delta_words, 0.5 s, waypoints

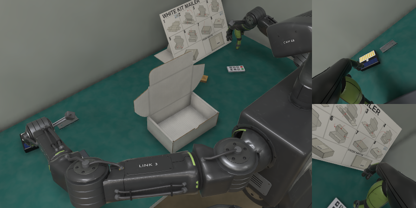R 388 858 1270, 1 100 -1, -30 1 95, 64, tips 15 7 124, 24 86 125, 7 86 125, -10 40 67, -22 39 60. L -382 861 636, 1 100 1, 66 0 -75, 96, tips 15 12 123, 23 -106 124, 6 -106 125, -10 -40 66, -21 -39 60. Base. Camera 989, 0 71 70, 100 0 0

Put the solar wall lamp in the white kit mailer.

R right 3 down 1 tipaway 0 open 1t500500500i500500500m500500500l500500500 L right 3 up 1 away 1 tipaway 0t500500500i500500500m500500500r500500500l500500500 B520543460
